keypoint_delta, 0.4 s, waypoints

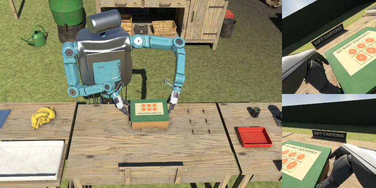R -55 1344 1246, 65 76 6, 1 7 -100, 60, tips 13 -7 123, 16 93 127, 6 44 74. L 231 1336 1272, -25 97 6, -2 -6 100, 58, tips 17 4 123, 16 -93 126, 6 -43 74. Base. Camera 1468, 2 69 72, 100 -2 0

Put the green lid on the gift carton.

R508507504503498495501498504t506501500i502501500m500500500 L503507499501498507498500498t501500500i503501500m500500500 B500500500
